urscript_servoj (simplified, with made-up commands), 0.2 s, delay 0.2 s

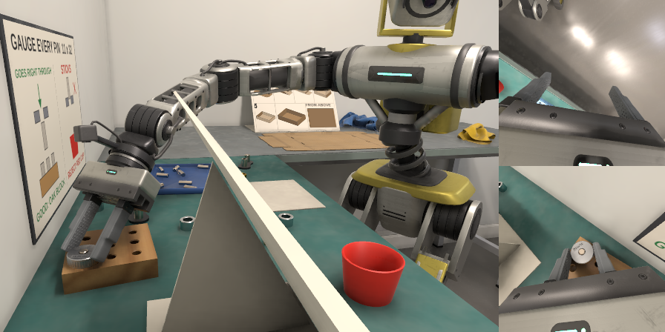R joints 84 21 -98 51 -97 34 14, 725 -134 848, 66 26 -71, 37 -93 0, 42. L joints 38 106 -31 112 105 -92 13, 303 463 960, 0 0 -100, 0 100 0, 110. Torso joints 331. Base. Camera 882 324 1096, -69 -67 -28, -70 71 3
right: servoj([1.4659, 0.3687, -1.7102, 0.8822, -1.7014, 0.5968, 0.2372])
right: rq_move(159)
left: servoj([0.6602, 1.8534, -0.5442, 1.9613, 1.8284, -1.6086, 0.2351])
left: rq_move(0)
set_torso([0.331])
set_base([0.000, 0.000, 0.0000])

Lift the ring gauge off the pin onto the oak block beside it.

right: servoj([1.4786, 0.3747, -1.7081, 0.8943, -1.7018, 0.6092, 0.2425])
right: rq_move(182)
left: servoj([0.6612, 1.8549, -0.5459, 1.9620, 1.8292, -1.6072, 0.2344])
